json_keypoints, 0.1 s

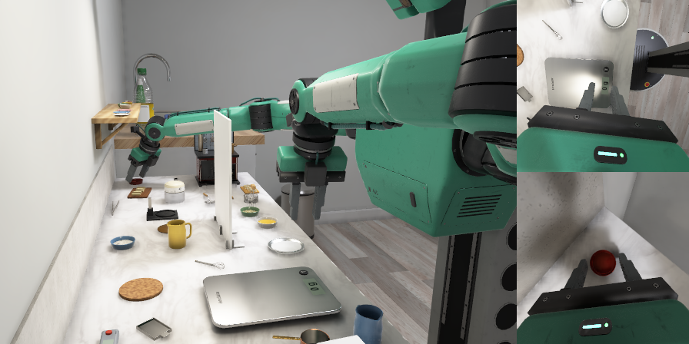R 656 -813 27, 37 -35 -86, -67 -74 1, 61. L 371 76 157, -3 -25 -97, -99 17 -1, 30. Base. Camera 663 759 405, -28 -93 -23, -96 28 1
{"right": {"points": [611.8, -771.6, 131.0, 682.6, -783.0, 26.6, 628.7, -842.9, 27.8]}, "left": {"points": [375.3, 105.6, 273.0, 346.7, 80.0, 156.6, 395.9, 71.4, 157.1]}, "base": [0.0, 0.0, 0.000]}

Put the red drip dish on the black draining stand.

{"right": {"points": [614.1, -772.9, 125.7, 685.0, -784.5, 21.5, 631.2, -844.4, 22.7]}, "left": {"points": [375.0, 105.9, 273.1, 346.4, 80.2, 156.7, 395.7, 71.6, 157.2]}, "base": [-0.1, -0.2, 0.000]}
